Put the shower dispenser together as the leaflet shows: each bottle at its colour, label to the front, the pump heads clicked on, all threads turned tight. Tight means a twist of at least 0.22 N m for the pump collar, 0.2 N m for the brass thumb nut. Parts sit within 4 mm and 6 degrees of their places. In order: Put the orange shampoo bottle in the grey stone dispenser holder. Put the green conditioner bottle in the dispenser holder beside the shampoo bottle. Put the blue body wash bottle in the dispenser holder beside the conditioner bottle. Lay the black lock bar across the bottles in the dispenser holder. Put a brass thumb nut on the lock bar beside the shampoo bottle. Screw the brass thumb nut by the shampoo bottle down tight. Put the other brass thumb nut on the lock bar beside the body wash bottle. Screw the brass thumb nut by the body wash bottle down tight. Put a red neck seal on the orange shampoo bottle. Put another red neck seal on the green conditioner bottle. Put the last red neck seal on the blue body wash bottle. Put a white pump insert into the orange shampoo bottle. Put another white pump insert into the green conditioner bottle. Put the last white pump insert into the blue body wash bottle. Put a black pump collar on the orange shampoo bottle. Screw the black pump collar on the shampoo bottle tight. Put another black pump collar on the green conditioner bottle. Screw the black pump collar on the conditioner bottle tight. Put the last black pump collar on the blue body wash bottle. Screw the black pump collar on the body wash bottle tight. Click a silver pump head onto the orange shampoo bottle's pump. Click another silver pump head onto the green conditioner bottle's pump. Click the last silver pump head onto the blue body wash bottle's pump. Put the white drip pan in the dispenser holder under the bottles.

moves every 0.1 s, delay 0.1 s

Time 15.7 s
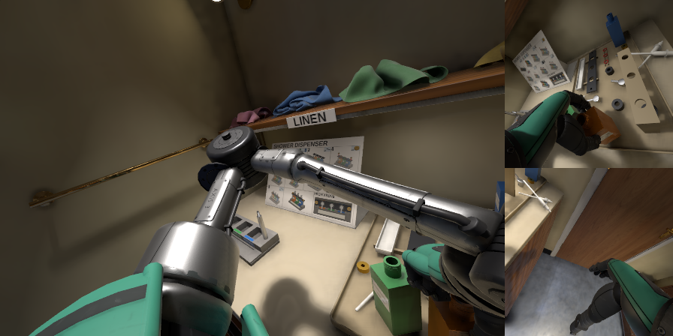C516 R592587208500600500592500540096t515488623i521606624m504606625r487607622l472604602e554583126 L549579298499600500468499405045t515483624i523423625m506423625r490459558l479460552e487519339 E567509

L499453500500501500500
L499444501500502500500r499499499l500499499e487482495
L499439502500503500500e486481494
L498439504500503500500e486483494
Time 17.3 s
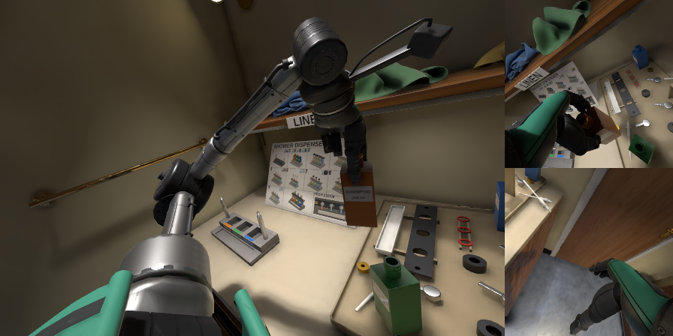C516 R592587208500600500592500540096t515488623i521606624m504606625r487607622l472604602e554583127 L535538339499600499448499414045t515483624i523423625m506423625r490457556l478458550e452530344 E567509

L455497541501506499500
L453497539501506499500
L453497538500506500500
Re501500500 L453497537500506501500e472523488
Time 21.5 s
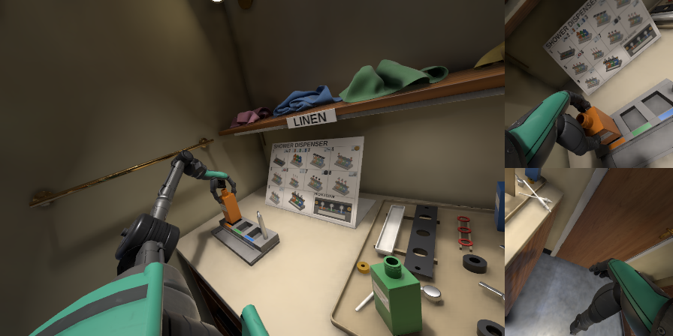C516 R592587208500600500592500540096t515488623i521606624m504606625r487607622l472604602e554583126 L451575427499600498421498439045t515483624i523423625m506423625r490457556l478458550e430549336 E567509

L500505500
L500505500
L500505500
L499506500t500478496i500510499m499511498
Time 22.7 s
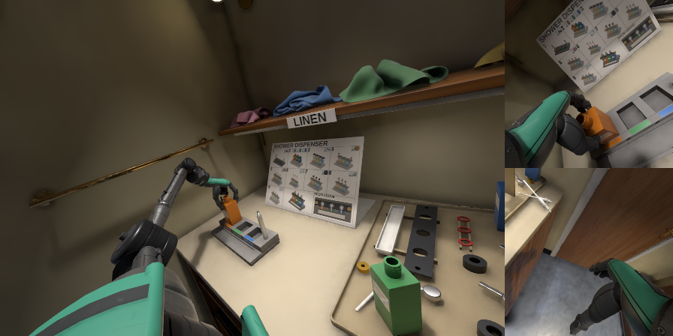C516 R592587208500600500592500540096t515488623i521606624m504606625r487607622l472604602e554583126 L451582427499600498421498439045t515483624i525423625m506423625r490457556l478458550e428551335 E567509

Lt502478496
L499502500
Lm500511497
L500500500
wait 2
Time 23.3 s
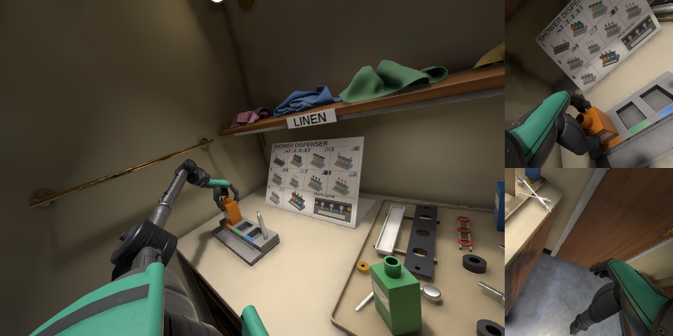C516 R592587208500600500592500540096t515488623i521606624m504606625r487607622l472604602e554583126 L451582427499600498421498439046t515483624i524422625m506422625r490457556l478458550e427551335 E567509

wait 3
Lt502482497i499508499m500509498
Lt501492499i500503500m500504499
Lt500501500i500499500m500499500
Lt500501500i500499500
Lt500502500i500498500m500499500
Lt500502500i500498500m500498500
L499500500t500505500i500496500m500495500
Lr500501502l500501501
Lt500503500m500498500r500502506l501502505
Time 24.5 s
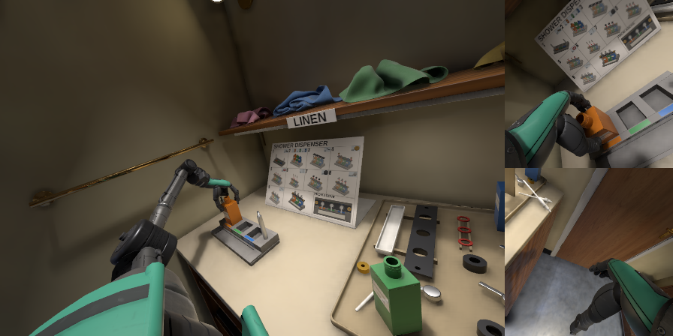C516 R592587208500600500592500540096t515488623i521606624m504606625r487607622l472604602e554583126 L451583427499600498421498439056t515488624i524418625m506417625r490457556l478458551e427551335 E567509

Lr500502504l501503505
Lr500502506l501501506
Lr500501505l500501504
Ll500500503
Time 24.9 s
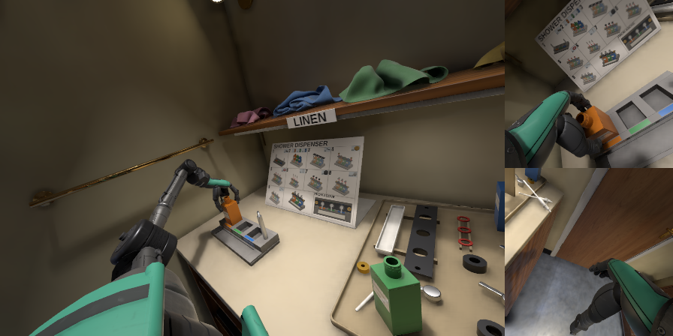C516 R592587208500600500592500540096t515488623i521606624m504606625r487607622l472604602e554583126 L451583427499600498421498439057t515490624i524417625m506417625r490460564l478461558e427551335 E567509

Lr500500502l500500502
Lr500500501
Lr500500501
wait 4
L501489498t500503500i499497500m500497500
L504478493500501500500
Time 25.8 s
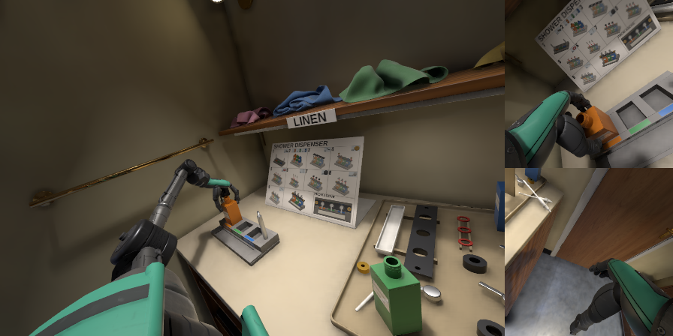C516 R592587208500600500592500540096t515488623i521606624m504606625r487607622l472604602e554583126 L451582427499600498421498439058t515490624i524417625m506417625r490460566l478461560e427551335 E567509

L515473480499503499500i500498500
L525476467499505499500
L535480456498507499500
L540485449498508499500e483515484
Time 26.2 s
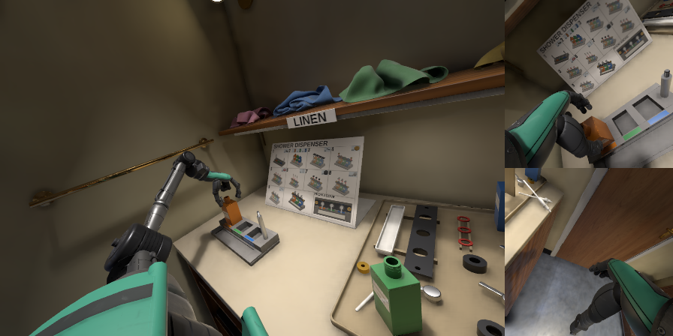C516 R592587208500600500592500540096t515488623i521606624m504606625r487607622l472604602e554583126 L458572418500600498418498443063t515492624i524414625m506414625r490460566l478461560e422554331 E567509

L542490446497509499500e486515485
L543492446496510498500e491513489
L543495446496511498500e493510491
L543496446496511498500e495508493
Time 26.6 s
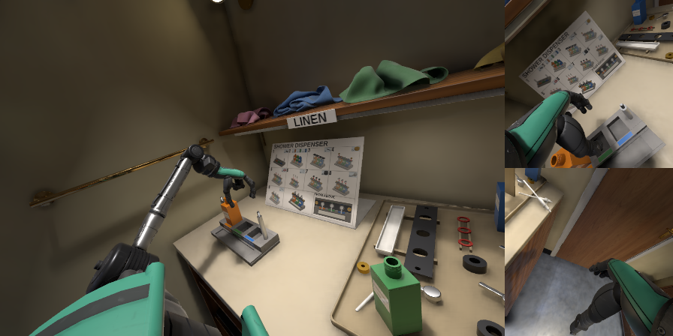C516 R592587208500600500592500540096t515488623i521606624m504606625r487607622l472604602e554583126 L477568394501600494410498456063t515492624i524414625m506414625r490460566l478461560e417559326 E567509

L543498445496512498500e497507495
L544498446495512498500
L544500446495512498500
L544500446495512498500e503501503
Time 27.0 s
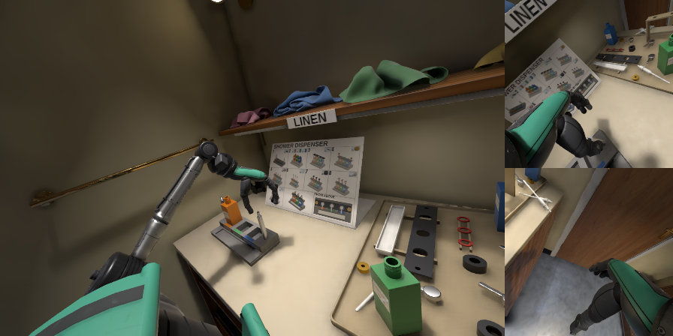C516 R592587208500600500592500540096t515488623i521606624m504606625r487607622l472604602e554583126 L495567372502599489404498470063t515492624i524414625m506414625r490460566l478461560e417560325 E567509

L544500446496512498500e506500506
L544500446496511498500e509497509
L544501446496511499500e511492512
L544501445496510499500e513490514
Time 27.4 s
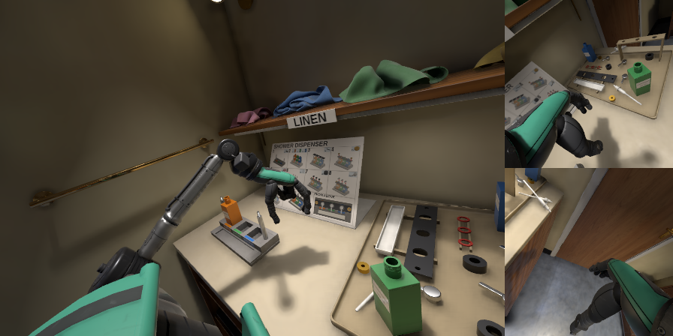C516 R592587208500600500592500540096t515488623i521606624m504606625r487607622l472604602e554583126 L510567353502599485401499484063t515492624i524414625m506414625r490460566l478461560e420559328 E567509

L544501446496509499500e518486517
L544500446496508499500e522483519
L542500447497507499500
L539501451498505499500
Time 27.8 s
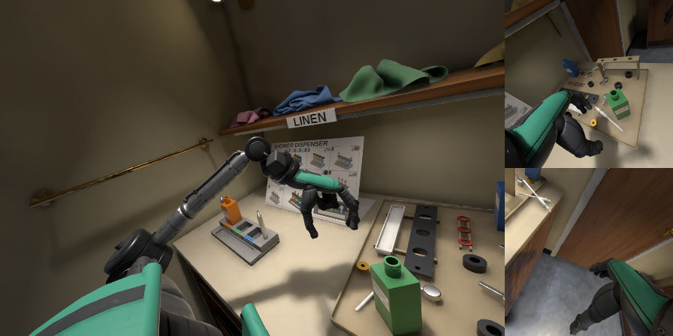C516 R592586208500600500592500540096t515488623i521606624m504606625r487607622l472604602e554583126 L527567331500598481400499496063t515492624i524414625m506414625r490460566l478461560e428552335 E567509

L531503461498503499500
L522504473
L511503486
hold
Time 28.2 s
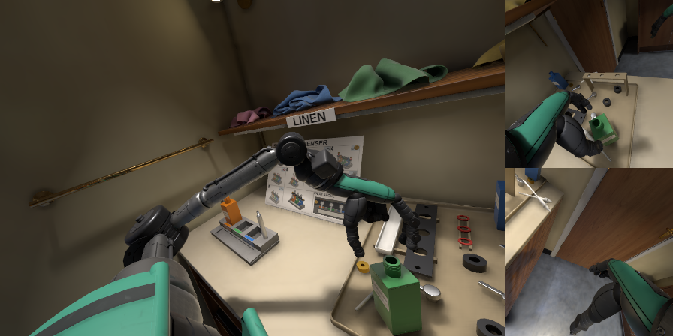C516 R592586208500600500592500540096t515488623i521606624m504606625r487607622l472604602e554582127 L539568317499598479400499500063t515492624i524414625m506414625r490460566l478461560e435546340 E567509

hold
hold
L500510500
L500520501
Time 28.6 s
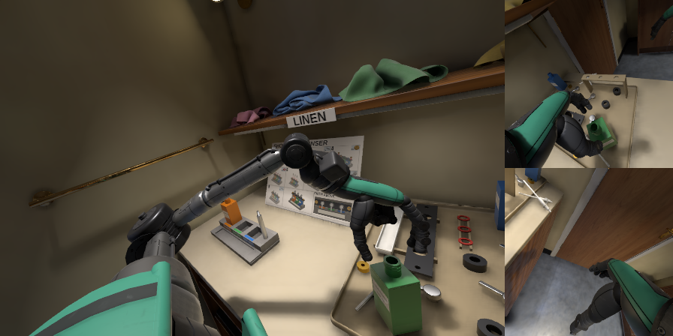C516 R592586208500600500592500540096t515488623i521606624m504606625r487607622l472604602e554582126 L539568317500598479400500500063t515492624i524414625m506414625r490460566l478461560e435547339 E567509

L500527501
L500526502
L500524501
L500520501
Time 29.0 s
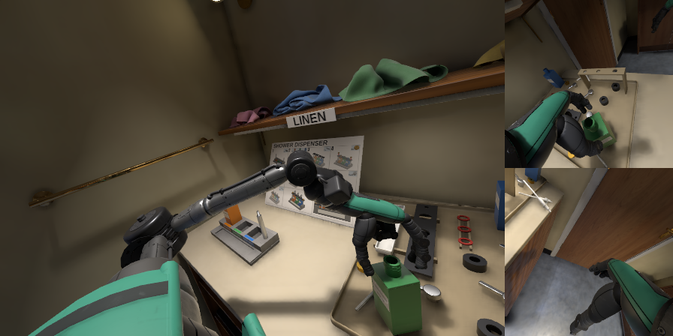C516 R592586208500600500592500540096t515488623i521606624m504606625r487607622l472604602e554583126 L539579317500598479400500500063t515492624i524414625m506414625r490460566l478461560e433548338 E567509

L500512500
hold
hold
Lt500497500i500503500m500503500
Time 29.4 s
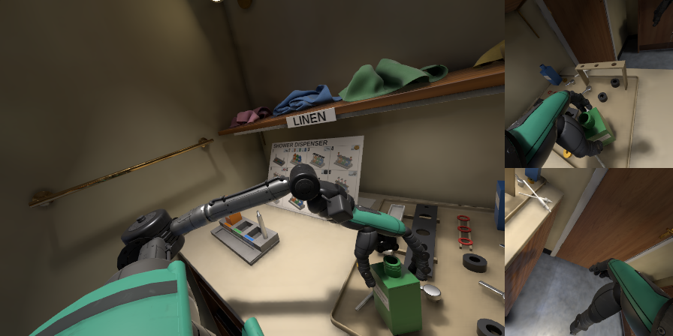C516 R592586208500600500592500540096t515488623i521606624m504606625r487607622l472604602e554582126 L539583318500598479400500500063t515492624i524414625m506414625r490460566l478461560e432548338 E567509

Lt500491500i500508500m500508500
Lt500499500i500501500m500502500
Lt500493500i500503500m500503500r500500499l501500499
Lt500499500i500503500m500503500r500500501l501500500
Lt500496500i500505500m500505500r500500501
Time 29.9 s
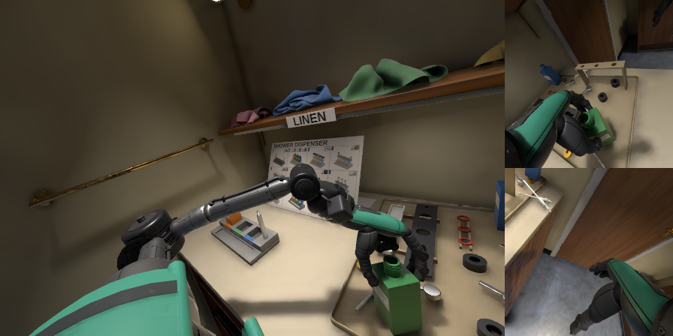C516 R592586208500600500592500540096t515488623i521606624m504606625r487607622l472604602e554583126 L539583318500598479400500500050t515485625i524420625m506420625r490460566l479461559e432548338 E567509

Lt500496500i500505500m500505500
Lt500497500i500501500m500501500
Lt501489498i499505499m500504498r500500498l500500498
Lt501481496i499508498m500508497r500500497
Lt502479495i499510498m500510497r500500497l500500497
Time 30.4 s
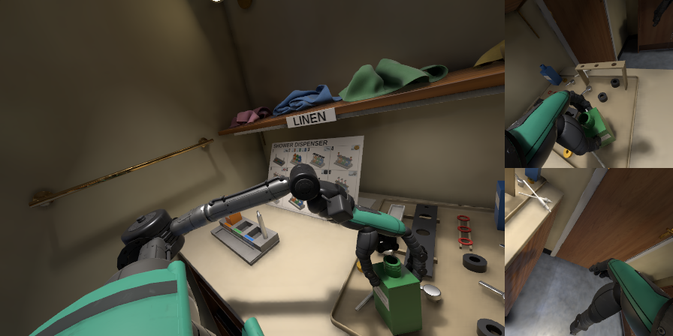C516 R592586208500600500592500540096t515488623i521606624m504606625r487607622l472604602e554583126 L539583318500598479400500500046t515484624i524423625m506423625r490460565l479461559e432548338 E567509

Lt502478496i499512499m500511498r500500497
Lr500500497l501500497
Lt501479496i499512498r500500497
Lr500500497l501499498
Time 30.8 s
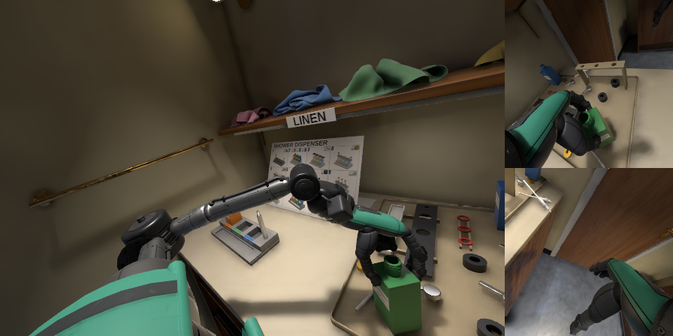C516 R592586208500600500592500540096t515488623i521606624m504606625r487607622l472604602e554582126 L539583318500598479400500500045t515483624i524423626m506423625r490460562l479461555e432548338 E567509

Lt501479496i499511498r500500497l500500498
L499495500
L497487501t502480496i499510498r500499498l500500498
L491479505500499499500e495505496
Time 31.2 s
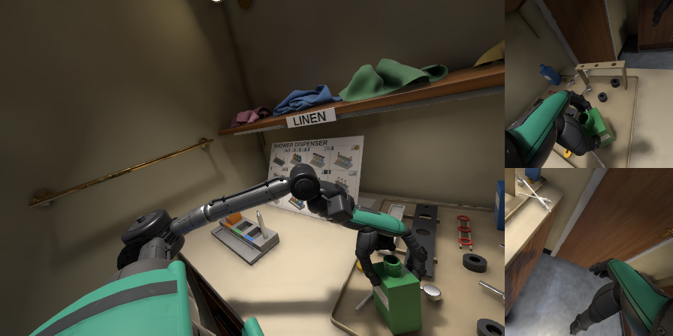C516 R592586208500600500592500540096t515488623i521606624m504606625r487607622l472604602e554582126 L539581318500598479400500500045t515483624i524424625m506424625r490460558l479460553e432548338 E567509

L481473512500497499500e487511491
L470472519500496500500t502479496r499499499l500499499e482516487
L460474524500495500500
L454478528500494501500
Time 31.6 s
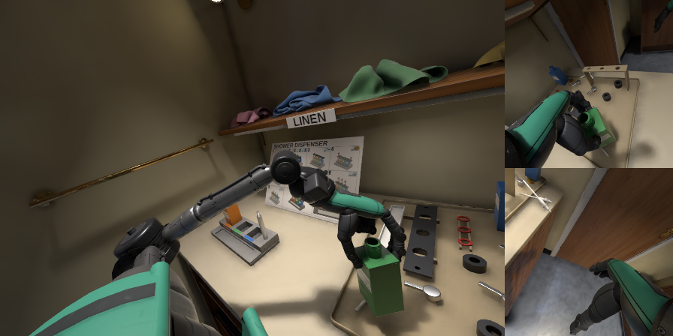C516 R592587208500600500592500540096t515488623i521606624m504606625r487607622l472604602e554583126 L531572323502598479400501496045t515483624i524424625m506424625r490459557l479460551e425555333 E567509

L451480529500493501500r500499499l500499499
L450482529500492501500e480519477
L450483529500492501500e484520479
L450483529500491501500
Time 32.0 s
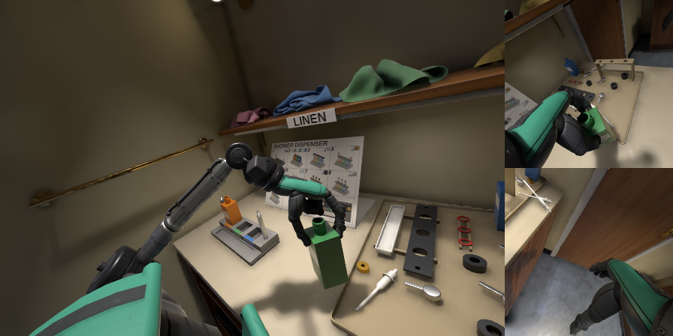C516 R592587208500600500592500540096t515488623i521606624m504606625r487607622l472604602e554583126 L511564335504598479401501485045t515483624i524424625m506424625r490458556l478458551e416563323 E567509

L449484530500491501500
L449485530500491501500
L449486530500491501500e492506488
L450487531500490501500e491500489
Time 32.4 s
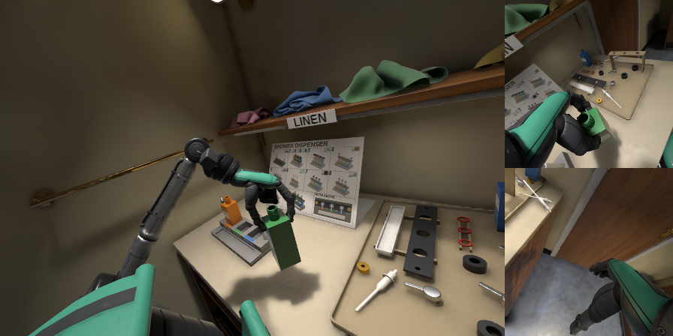C516 R592587208500600500592500540096t515488623i521606624m504606625r487607622l472604602e554583126 L491558347507598480404501473045t515483624i524424625m506424625r490458556l478458551e412567317 E567509

L451488533500490501500e490494490
L453490536500490501500e488486490
L455492540500490500500e489481493
L459497544500491500500
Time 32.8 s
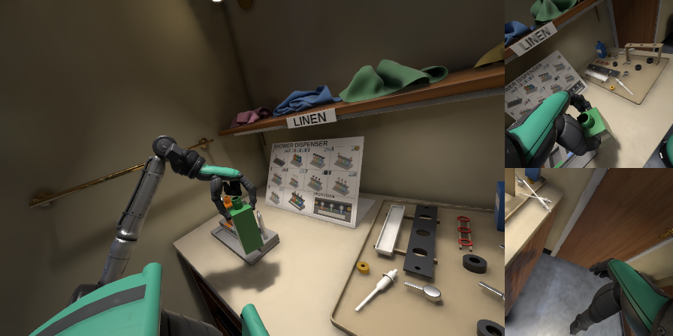C516 R592587208500600500592500540096t515488623i521606624m504606625r487607622l472604602e554583126 L472554360509598480408501460045t515483624i524424625m506424625r490458556l478458551e407563313 E567509

L465502548501491501500
L475507552501491501500
L484514555501491501500
L494521555501492500500
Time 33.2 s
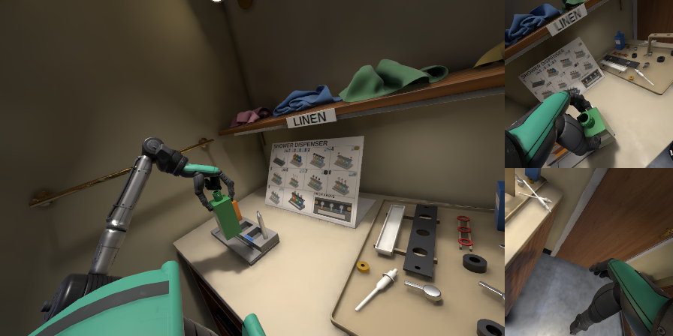C516 R592587208500600500592500540096t515488623i521606624m504606625r487607622l472604602e554583126 L458556382512598482415500448045t515483624i524424625m506424625r490458556l478458550e409557316 E567509

L503526554501493500500e515494522
L509528552501494500500
L511528551501495501500
L509526544501496501500
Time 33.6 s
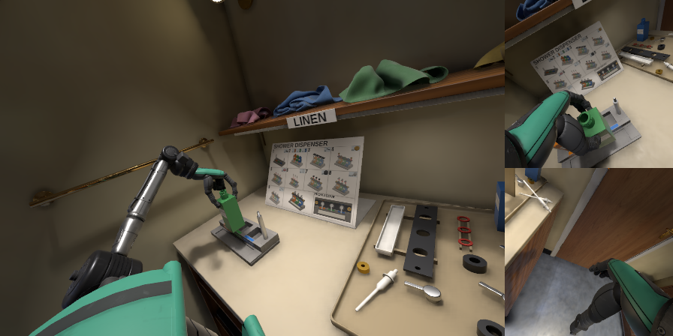C516 R592587208500600500592500540096t515488623i521606624m504606625r487607622l472604602e554583126 L460567403513597482419500441045t515483624i524424625m506424625r490458556l478458550e416554325 E567509

L507521533
L504514520
hold
hold
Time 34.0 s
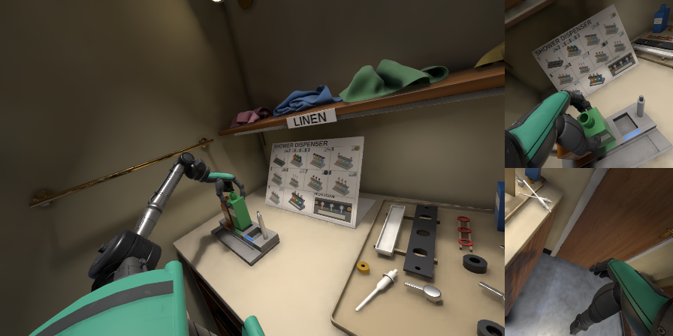C516 R592587208500600500592500540096t515488623i521606624m504606625r487607622l472604602e554583126 L462574412513598483420500440045t515483624i524424625m506424625r490458556l478458550e421552330 E567509

hold
hold
hold
L501501501500500501500
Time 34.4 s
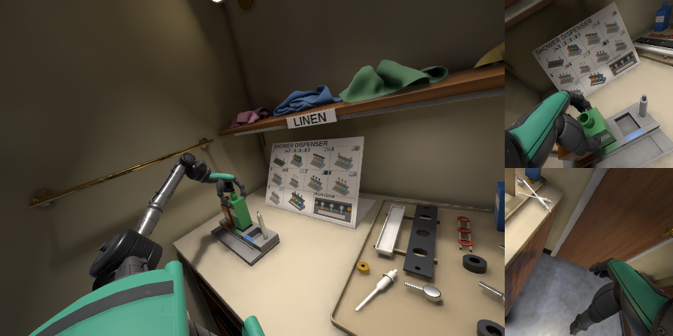C516 R592587208500600500592500540096t515488623i521606624m504606625r487607622l472604602e554583126 L462574412513598484420500439045t515483624i524424625m506424625r490458556l478458550e421552330 E567509

L501502502
L501504502500499501500
L501505501
L500506500
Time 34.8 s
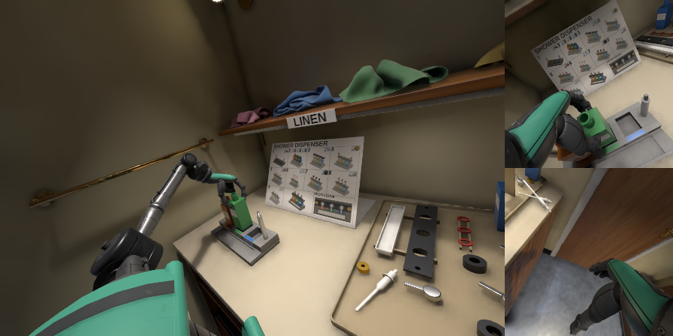C516 R592587208500600500592500540096t515488623i521606624m504606625r487607622l472604602e554583126 L462576413512598484421499439045t515483624i524424625m506424625r490458556l478458550e421552330 E567509

L500506500
L500506500
L500505500
L500505500
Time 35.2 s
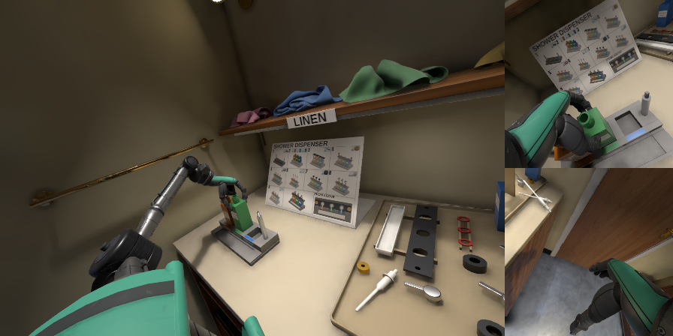C516 R592587208500600500592500540096t515488623i521606624m504606625r487607622l472604602e554583126 L462578413512598484421499439045t515483624i524424625m506424625r490458556l478458550e420552330 E567509

L500505500
L500506500
L500506499
L500506499
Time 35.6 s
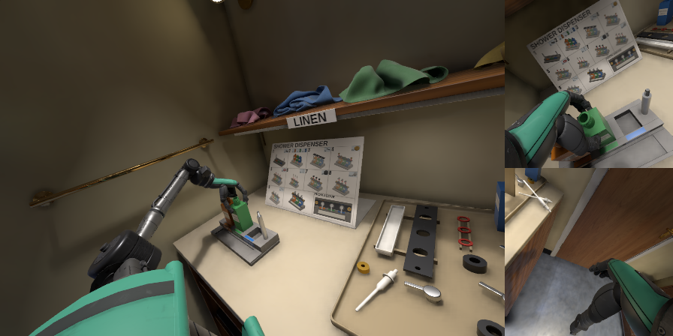C516 R592587208500600500592500540096t515488623i521606624m504606625r487607622l472604602e554583126 L462580413512598484421499439045t515483624i524424625m506424625r490458556l478458550e420553329 E567509

L500505500
L500505500
L500505500
hold
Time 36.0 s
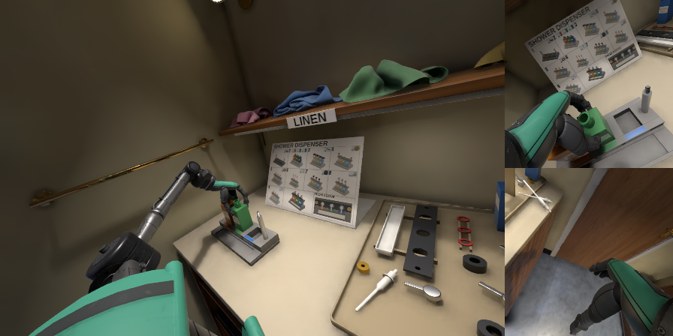C516 R592587208500600500592500540096t515488623i521606624m504606625r487607622l472604602e554583127 L463582413512598484421499439045t515483624i524424625m506424625r490458556l478458550e420553329 E567509

hold
L500500501
hold
hold
hold
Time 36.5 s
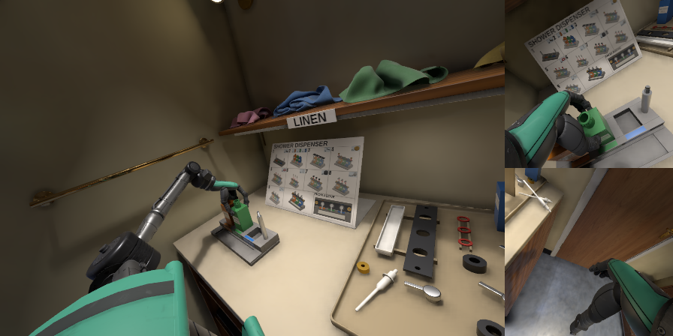C516 R592587208500600500592500540096t515488623i521606624m504606625r487607622l472604602e554583126 L462582413512598484421499439047t515485624i524423625m506423625r490458556l478458550e420553329 E567509

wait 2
Lt500488498i500506499m499506498
Lt500499500i500501500m500501500
Lt500501500i500499500m500499500
Lt500501500i500498500m500498500
Lt500501500i500498500m500498500
Lt500502500i500497500m500497500
Lt500504500i500496500m500495500r500501502l500501501
Lt500503500m500496500r500502506l501502505
Lr500501506l500501504
